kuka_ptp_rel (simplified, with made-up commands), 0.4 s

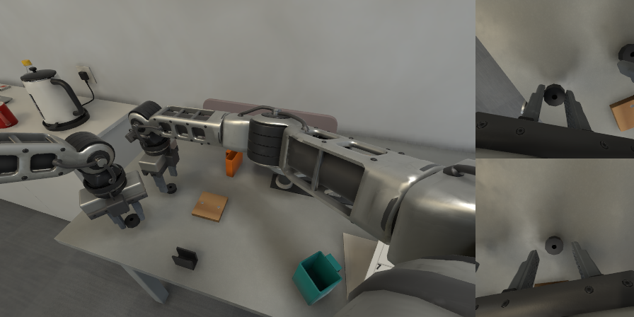R joints 73 5 -78 48 -110 86 -8, 562 -49 797, 0 0 -100, 77 -64 0, 54. L joints 101 13 -126 84 -74 59 67, 469 61 809, 0 0 -100, 6 -100 0, 33. Torso joints 364. Base. Head -28 42. Camera 114 -40 1244, 66 -35 -67, -47 -88 0

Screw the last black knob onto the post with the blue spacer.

R: PTP_REL {A1 -1.78, A2 -1.36, A3 -0.87, A4 -3.52, A5 -0.52, A6 -2.79, A7 -2.06}
L: GRIP(25.0)
